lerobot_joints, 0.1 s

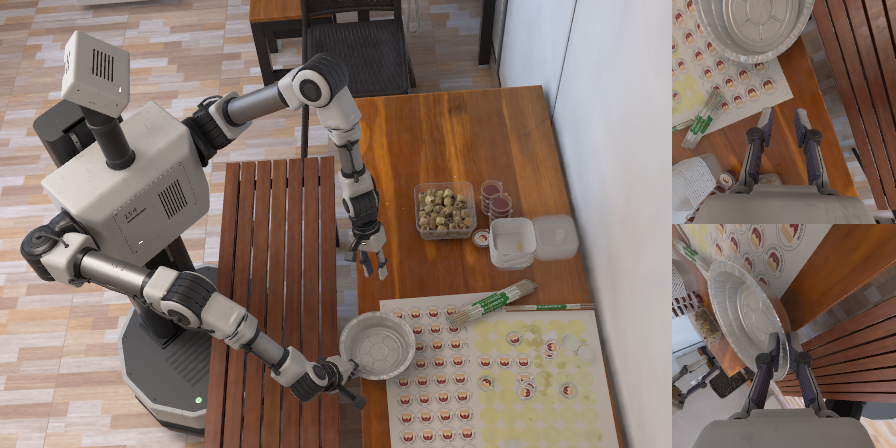R joints 100 -20 50 57 -50 -19, 670 101 66, -1 64 -77, 0 -77 -64, 11. L joints 135 21 117 -38 0 -52, 546 309 124, 32 -16 -93, -91 -32 -26, 28. Torso joints 625. Camera 1296 -398 1831, -45 36 -82, 72 69 -9
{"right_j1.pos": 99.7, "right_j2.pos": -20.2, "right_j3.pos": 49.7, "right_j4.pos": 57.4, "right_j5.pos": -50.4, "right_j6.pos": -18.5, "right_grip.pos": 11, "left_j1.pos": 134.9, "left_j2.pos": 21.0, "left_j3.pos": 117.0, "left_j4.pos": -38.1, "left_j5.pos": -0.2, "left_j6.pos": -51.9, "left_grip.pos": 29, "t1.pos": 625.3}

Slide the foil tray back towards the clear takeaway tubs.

{"right_j1.pos": 99.1, "right_j2.pos": -20.1, "right_j3.pos": 49.3, "right_j4.pos": 57.3, "right_j5.pos": -50.3, "right_j6.pos": -18.6, "right_grip.pos": 10, "left_j1.pos": 132.5, "left_j2.pos": 13.5, "left_j3.pos": 121.3, "left_j4.pos": -17.6, "left_j5.pos": 12.6, "left_j6.pos": -72.7, "left_grip.pos": 29, "t1.pos": 629.4}
